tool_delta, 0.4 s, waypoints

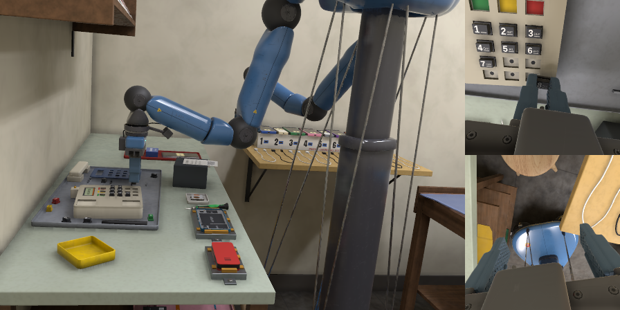R 89 305 2005, 0 100 0, 83 0 56, 94. L -250 369 1334, 0 100 1, -10 -1 99, 16. Base. Camera 441, 2 21 98, 100 -8 0

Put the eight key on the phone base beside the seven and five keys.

R500500500 L512455501501501486496 B500500500
